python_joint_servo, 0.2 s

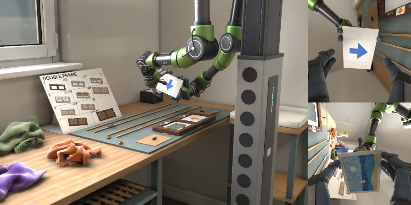R joints 20 0 51 67 -86 -146, 358 -84 173, -4 95 31, -25 -31 92, 95, tips 0 -55 145, 12 57 146, -12 57 146. L joints -11 -12 95 32 -67 -94, 400 -28 202, 4 -95 -31, 26 31 -92, 114, tips 0 66 145, 12 -65 147, -12 -65 147. Torso joints 825. Base. Camera -673 1575 508, 57 -80 -21, -82 -58 0
right.servo_j([0.349, 0.008, 0.888, 1.164, -1.499, -2.543])
right.gripper.move(0.095)
right.move_thumb(0.000, -0.055, 0.145)
right.move_index(0.012, 0.057, 0.146)
right.move_middle(-0.012, 0.057, 0.146)
left.servo_j([-0.197, -0.201, 1.659, 0.550, -1.175, -1.638])
left.gripper.move(0.114)
left.move_thumb(0.000, 0.066, 0.145)
left.move_index(0.012, -0.065, 0.147)
left.move_middle(-0.012, -0.065, 0.147)
torso.move(0.825)
base.move(0.000, 0.000, 0.000)

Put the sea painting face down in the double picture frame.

right.servo_j([0.347, 0.010, 0.885, 1.164, -1.498, -2.544])
right.gripper.move(0.081)
right.move_thumb(0.000, -0.046, 0.146)
right.move_index(0.012, 0.048, 0.147)
right.move_middle(-0.012, 0.049, 0.147)
left.servo_j([-0.212, -0.198, 1.652, 0.547, -1.165, -1.626])
left.move_index(0.012, -0.064, 0.147)
